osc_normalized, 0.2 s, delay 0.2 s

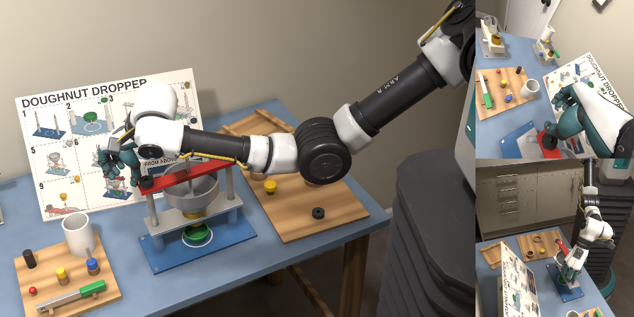R 643 -290 216, 0 0 -100, 82 -58 -1, 40, tips 16 22 124, 21 76 125, 4 77 126, -13 77 122, -28 79 110. Base. Camera 447 649 1000, -3 -78 -63, -99 8 -5

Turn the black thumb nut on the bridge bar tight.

[-0.109, 0.037, 0.003, 0.000, 0.000, 0.000, 0.08, 0.003, -0.027, 0.006, 0.000, 0.000, 0.000, 0.000, 0.000, 0.000, 0.000, 0.000, 0.000, 0.000, 0.000, 0.000, 0.000, 0.000, 0.000]
